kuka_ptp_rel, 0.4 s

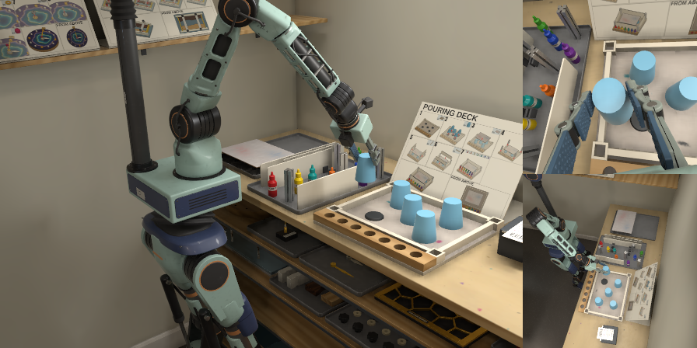R joints 82 25 43 125 47 24 -104, 469 -214 1047, 59 20 -78, 31 -95 0, 49. Torso joints 428. Base. Camera -719 -1345 1647, 54 76 -37, 80 -59 -4

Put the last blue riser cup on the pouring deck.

PTP_REL {A1 4.03, A2 13.97, A3 -1.03, A4 -2.95, A5 0.05, A6 -6.18, A7 -10.78}
GRIP(47.9)
